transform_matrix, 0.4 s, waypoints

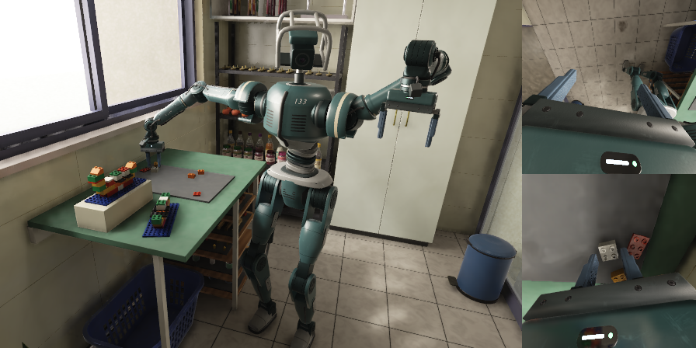R 190 -721 51, -1 0 -100, 55 -84 0, 41. L 332 479 451, 0 0 -100, 0 -100 0, 110. Base. Camera 1264 641 679, -78 -51 -37, -56 83 4
right matrix: 0.837 0.547 -0.005 0.190 0.547 -0.837 -0.002 -0.721 -0.006 -0.001 -1.000 0.051; gripper: 0.041
left matrix: 1.000 -0.001 0.000 0.332 -0.001 -1.000 0.000 0.479 0.000 0.000 -1.000 0.451; gripper: 0.110
base: 0.000 0.000 0.000

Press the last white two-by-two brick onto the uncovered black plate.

right matrix: 0.839 0.544 -0.005 0.190 0.544 -0.839 -0.001 -0.721 -0.005 -0.002 -1.000 0.029
left matrix: 1.000 -0.001 0.000 0.332 -0.001 -1.000 0.001 0.479 0.000 -0.001 -1.000 0.451
